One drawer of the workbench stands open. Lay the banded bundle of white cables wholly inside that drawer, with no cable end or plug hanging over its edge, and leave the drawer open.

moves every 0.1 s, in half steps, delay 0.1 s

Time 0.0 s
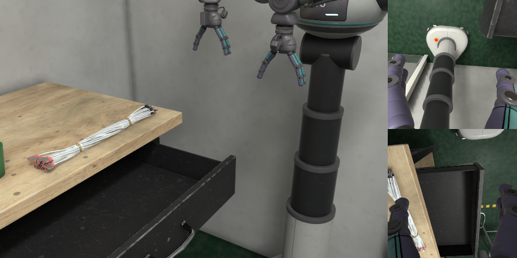C524 R509558511500600500584500445083t500450596i508549597m492549597e518468539 L546565464500600500416500555083t500550596i508451597m492451597e593507439

hold
R490498499498500501500t500504500i500496500m500496500
R477496496497500502500t500507500i500493500m500493500e498502501
R458494494495500503500t500510500i500490500m500490500e493504504
R437492489492500507500t500511500i500489500m500489500
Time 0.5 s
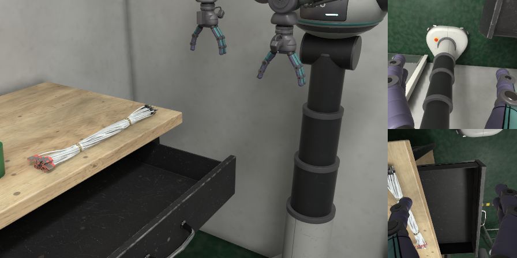C524 R506558510499600498584500445077t500455596i508544597m492544597e518468539 L546565464500600500416500555083t500550596i508451597m492451597e593507439

R419490486489500509500t500509500i500490500m500490500
R409488484486500508500t500507500i500496500m500496500
R403486483486498508500i500496500m500496500
R403488483487498510500t500500501i500496500m500496500
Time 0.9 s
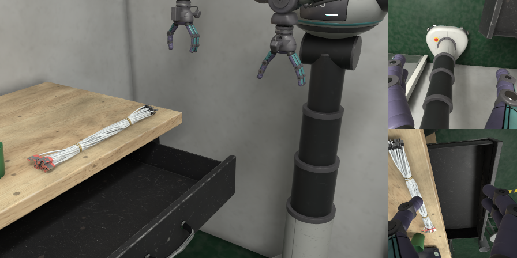C524 R487555507494599489584499445058t500465596i508534597m492534597e512473544 L546565464500600500416500555083t500550596i508451597m492451597e593507439

R403488483487500510500t500513500i500485499m500485499
R403486483487500510500t500498500i500499500m500499500
R402486484487500510500t500500499
R403488483487500510500
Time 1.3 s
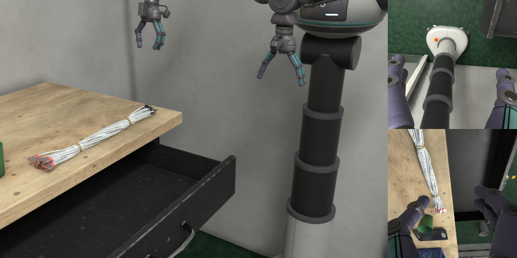C524 R466553503487597480584500446045t500470597i508527597m492527597e504481547 L546565464500600500416500555083t500550596i508451597m492451597e593507439

R408488482487500510500
R416488485487498510500
R432490489490500508500
R450492493493500504500
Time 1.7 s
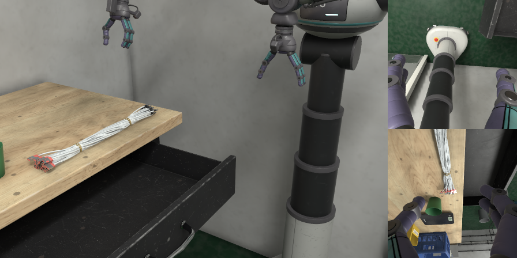C524 R447550499482594471585500447053t500467596i508532597m492532597e497491545 L546565464500600500416500555083t500550596i508451597m492451597e593507439

R472496495495500503500
R490498499
hold
R500498500
hold
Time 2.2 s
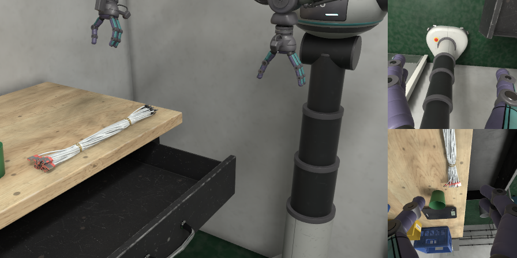C524 R442550499480593468584500446053t500467596i508532597m492532597e494496543 L546565464500600500416500555083t500550596i508451597m492451597e593507439

hold
R501502502 L501502502
R501512502e500512500 L501510502e500512500
R502524499e500526500 L500524500e500526500
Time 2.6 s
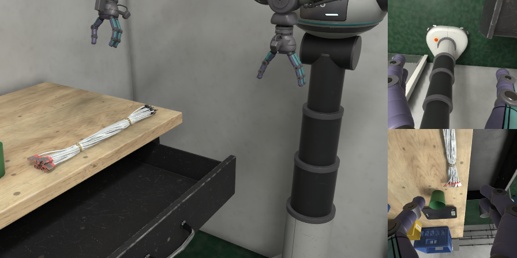C524 R442550499480593468584500446053t500467596i508532597m492532597e494496543 L546565464500600500416500555083t500550596i508451597m492451597e593507439

R502534499e500536500 L502534499e502536499
R500542500e500542500 L502544499e500542500
R500552500e499546498 L500552500e498548501
R500552500e497546499 L500550500e498548501
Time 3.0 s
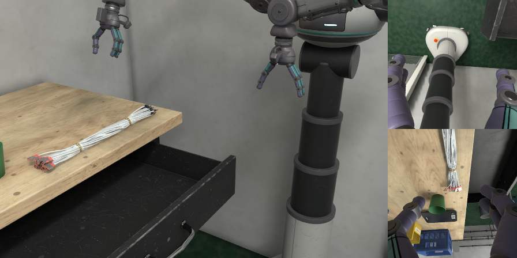C524 R442557499480593468584500446053t500467596i508532597m492532597e494503543 L546572464500600500416500555083t500550596i508451597m492451597e593514439

R500542500e500542500 L500540500e500540500
R501540502e500542500 L500540500e500540500
R501542502e500542500 L501542502e500544500
R500542500e500542500 L501542502e500544500
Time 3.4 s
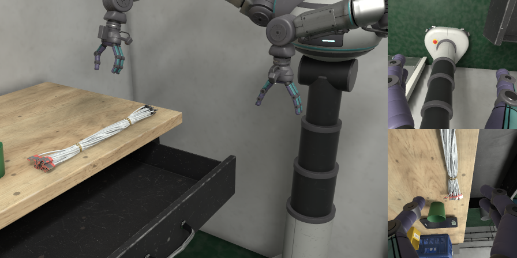C524 R442568499480593468584500446053t500467596i508532597m492532597e494512543 L546583464500600500416500555083t500550596i508451597m492451597e593524439

R502540499e500542500 L500542500e500542500
R502540499e500542500 L502542499e500542500
R500540500e500542500 L502540499e500540500
R500538500e500540500 L500538500e500540500
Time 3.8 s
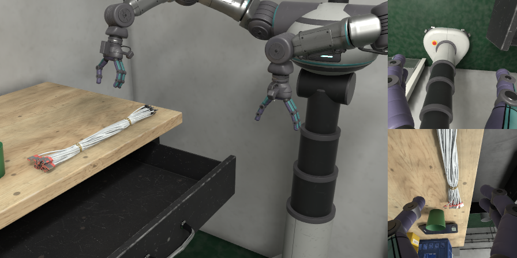C524 R442577498480593468584500446053t500467596i508532597m492532597e494522543 L546592464500600500416500555083t500550596i508451597m492451597e593533439

R501540502e500540500 L500540500e500540500
R501540502e500540500 L501540502e500540500
R500540500e500542500 L501540502e500540500
R500538500e500542500 L500538500e500540500
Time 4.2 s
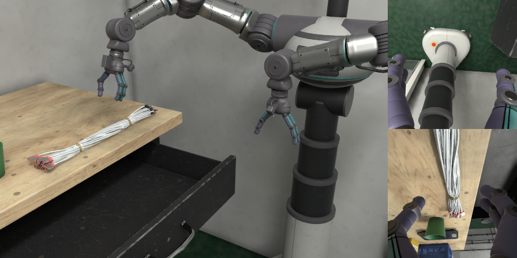C524 R442586499480593468584500446053t500467596i508532597m492532597e494531543 L546601464500600500416500555083t500550596i508451597m492451597e593542439

R500532500e501540502 L500532500e502538499
R500522500e503530501 L500522500e503530501
Re502514499 L500510500
hold
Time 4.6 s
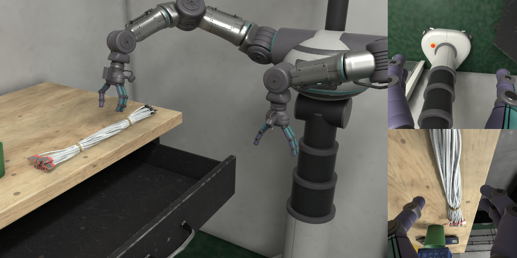C524 R441593499480593468584500446053t500467596i508532597m492532597e494539543 L546608464500600500416500555083t500550596i508451597m492451597e593550439

hold
hold
hold
R497514495
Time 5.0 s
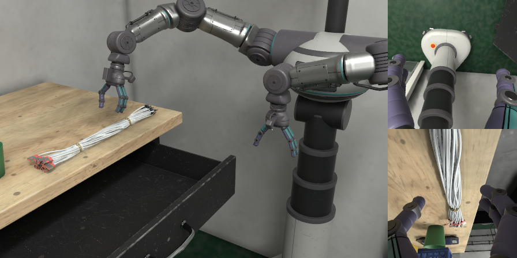C524 R441593499480593468584500446053t500467596i508532597m492532597e494539543 L546608464500600500416500555083t500550596i508451597m492451597e593550439

R492530490
R486546483
R484556479500498500500
R485556481
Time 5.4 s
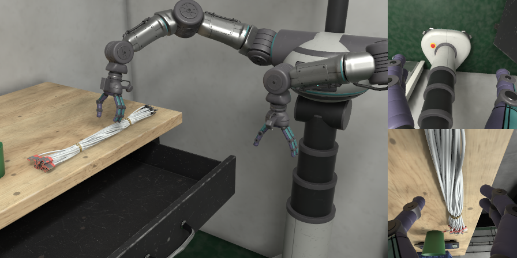C524 R439601496480593468584500446053t500467596i508532597m492532597e493543539 L546608464500600500416500555083t500550596i508451597m492451597e593550439

R489548483t500502500i500499500m500499500
R490538487t500506500i500496500m500496500
R494528490t500509500i500492500m500492500
R497516495t500511500i500489500m500489500
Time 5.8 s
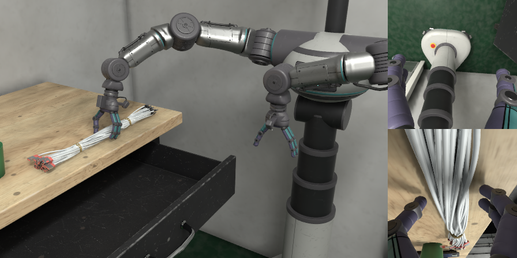C524 R437610492480593468585500447049t500470596i508530597m492530597e490551533 L546608464500600500416500555083t500550596i508451597m492451597e593550439

Ri500488501m500489500
Rt500508500i500487501m500488500
Rm500494500
Rt500506500m500494500
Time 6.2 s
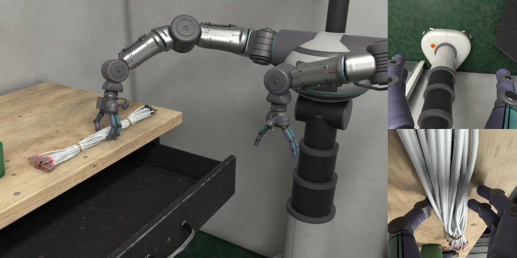C524 R437610492481593467585499447032t500480596i508528596m492518597e490552532 L546608464500600500416500555083t500550596i508451597m492451597e593550439

Rt500505499
hold
Rt500502499i500488500
Rt500503499i500498500m500497499
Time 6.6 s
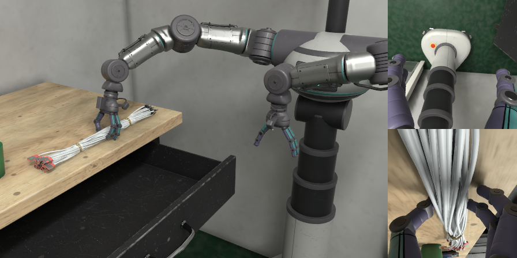C524 R437610492481593467585499447030t500481597i508528597m492517597e490552532 L546608464500600500416500555083t500550596i508451597m492451597e593550439

Rt500516494i500488498m500487495
R497508499t500527486i500478495m500478490
R497496499t500531481i500473493m500473487
R498480501t500528483i500476495m500474489 L500500500
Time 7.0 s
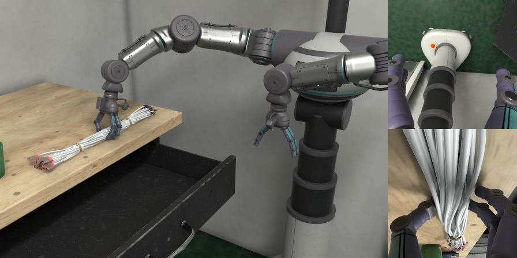C524 R437611492481593468585499447023t500485595i508521595m492517596e490552532 L546608464500600500416500555083t500550596i508451597m492451597e593550439

R503454498t500526485i500486497m500474490
R507434496t500519491i500493499m500480494
R509416495t500513495i500498500m500485496
R510406494t500516494i500496500m500483496
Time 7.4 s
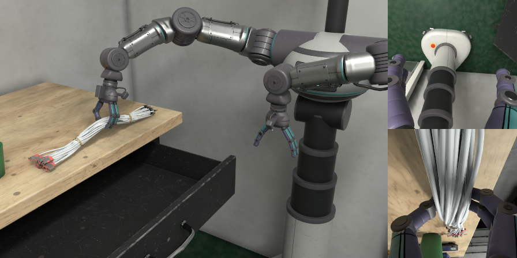C524 R437600491480593468585500447022t500484596i508518595m492517597e491547533 L546608464500600500416500555083t500550596i508451597m492451597e593550439

R514402492t500519492i500493499m500481494
R516404491t500522489i500491498m500479492
R517412490t500525487i500489497m500477491
R517424490t500527485i500487496m500475490
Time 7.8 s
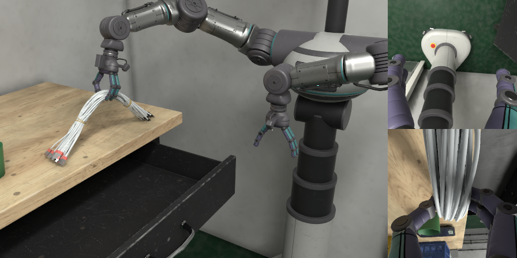C524 R440580490480593468585500447022t500484596i508518595m492517597e495538534 L546608464500600500416500555083t500550596i508451597m492451597e593550439

R514442492t500528484i500486496m500474489
R510460494
R505478497
hold
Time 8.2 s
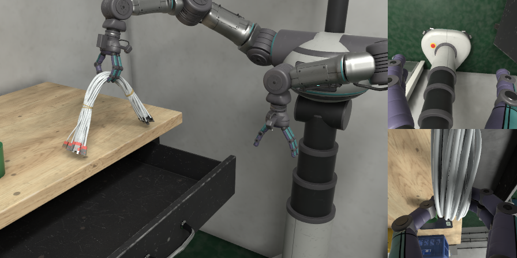C524 R443569488480593468585500447021t500484596i508518595m492517597e498533532 L546608464500600500416500555083t500550596i508451597m492451597e593550439

hold
hold
R509498488
R518498471
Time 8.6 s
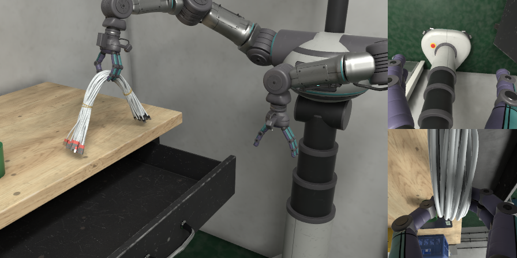C524 R443569488480593468585500447021t500484596i508518595m492517597e498533532 L546608464500600500416500555083t500550596i508451597m492451597e593550439

R532498450
R541500434500502500500
R547508424
R551518419500502500500
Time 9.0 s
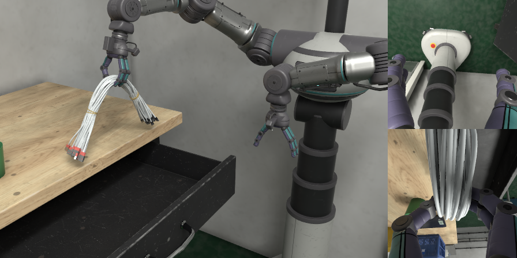C524 R450570476480593468584500446021t500484596i508518595m492517597e500531527 L546608464500600500416500555083t500550596i508451597m492451597e593550439

R550534422
R547550428500502500500
R538566440
R529580454
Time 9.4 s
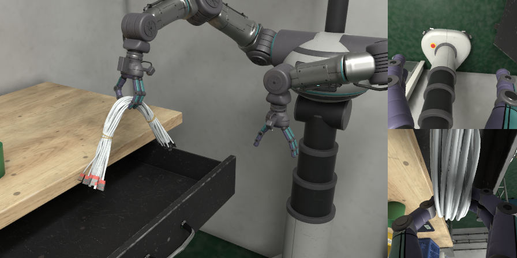C524 R460579459479593469584500445021t500484596i508518595m492517597e503531516 L546608464500600500416500555083t500550596i508451597m492451597e593550439

R520590470
R513596482
R507598492
R502598499
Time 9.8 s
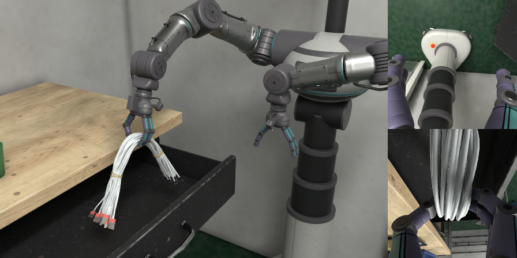C524 R464599453480593469584500445021t500484596i508518595m492517597e503538509 L546608464500600500416500555083t500550596i508451597m492451597e593550439

R501598502
R501600502
R501602502i500486496
R500598500t500527484
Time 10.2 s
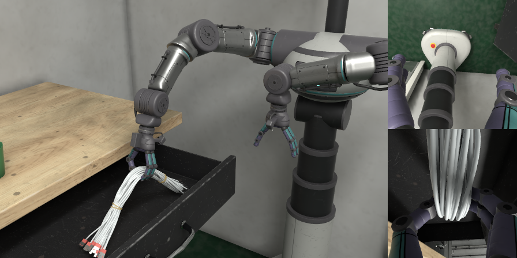C524 R464622453480593469584500445021t500485596i508518595m492517597e501550505 L546608464500600500416500555083t500550596i508451597m492451597e593550439

R501590502
R501580502
R501564502
R500548500
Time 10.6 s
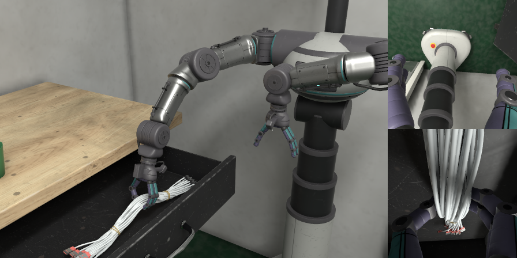C524 R464641453480593469584500445021t500485596i508518595m492517597e501567502 L546608464500600500416500555083t500550596i508451597m492451597e593550439

R500538500
R501532502
R501518502
hold
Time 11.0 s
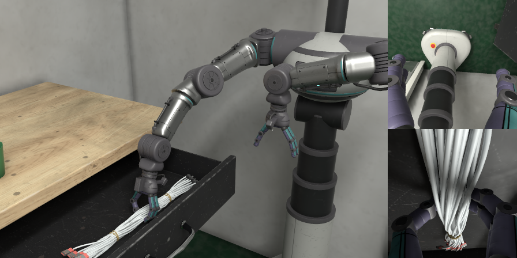C524 R464649453479593469584500445021t500485596i508518595m492517597e504578501 L546608464500600500416500555083t500550596i508451597m492451597e593550439

R502502499
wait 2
Rt500526485m500474490
R500500500t500515496i500496502m500485498
Rt500491505i500516505m500511504
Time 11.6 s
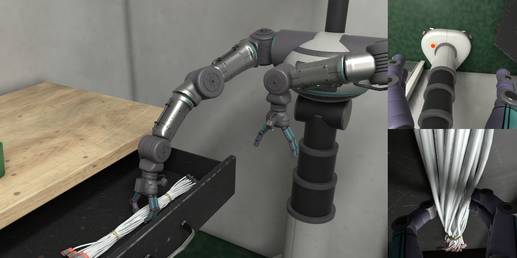C524 R464649453479593469584500445021t500485596i508517595m492517597e504579501 L546608464500600500416500555083t500550596i508451597m492451597e593550439

R502498499t500469502i500527503m500530501
R502500499t500467498i500533499m500533498
Rt500472496i500535495m500525496
R503502501t500487496i500530491m500511497
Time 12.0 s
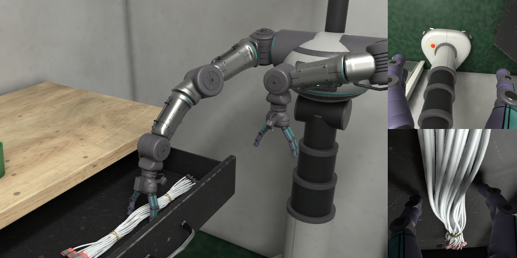C524 R463648453480593469584500445071t500458599i508537600m492543599e504578501 L546608464500600500416500555083t500550596i508451597m492451597e593550439

R503492501i500514494m500503499
R502480503i500498500
R504466507i500493503
R509446511i500494502
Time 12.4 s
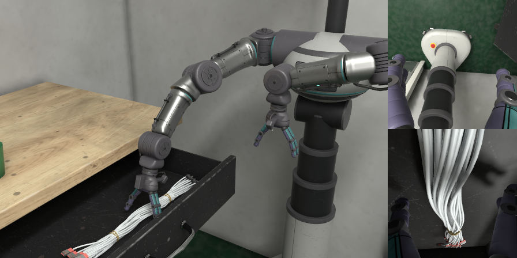C524 R464646453480593469584500445083t500450596i508553596m492549597e503575501 L546608464500600500416500555083t500550596i508451597m492451597e593550439

R511428517i500498500
R512414521i500501499
R515404524i500502498
R515400524i500503498
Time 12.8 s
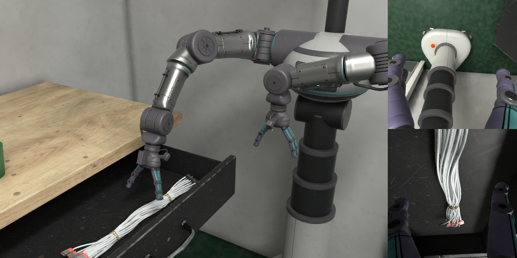C524 R466629457479593469584500445083t500450596i508546599m492549597e500556504 L546608464500600500416500555083t500550596i508451597m492451597e593550439

R515402524i500503498
R514410522i500503498
R512420518i500503498
R510440513i500503498
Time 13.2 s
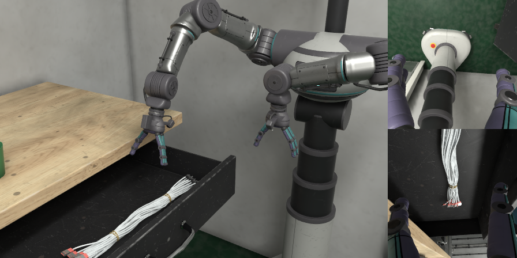C524 R470609462479593469584500445083t500450596i508546599m492549597e502537511 L546608464500600500416500555083t500550596i508451597m492451597e593550439

R507458508i500503498
R503478505i500504498
hold
hold
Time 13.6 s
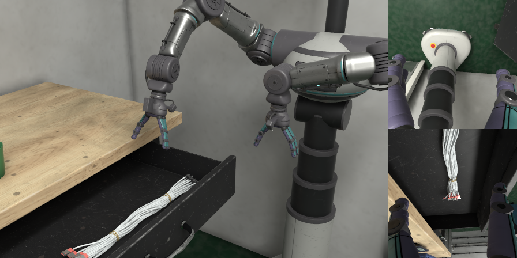C524 R471602464480593469584500445083t500450596i508546599m492549597e504530515 L546608464500600500416500555083t500550596i508451597m492451597e593550439

hold
hold
hold
Ri500503498
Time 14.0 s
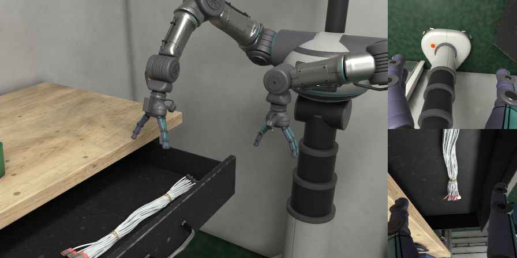C524 R471602464480593469584500445083t500450596i508546599m492549597e504530515 L546608464500600500416500555083t500550596i508451597m492451597e593550439

Ri500503498
Ri500503498
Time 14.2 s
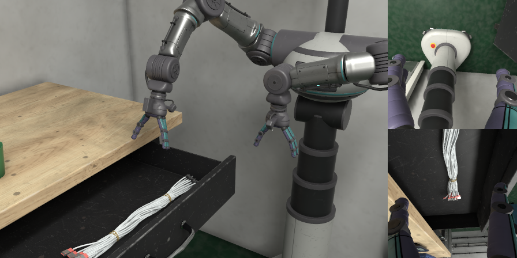C524 R471602464480593469584500445083t500450596i508546599m492549597e504530515 L546608464500600500416500555083t500550596i508451597m492451597e593550439

Ri500503498
Ri500504498
hold
hold
hold
hold
hold
hold
Ri500503498
Ri500503498
Ri500503498
Ri500503498
Ri500503498
Ri500504498
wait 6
Ri500503498
Ri500503498
Ri500503498
Ri500503498
Ri500504498
done
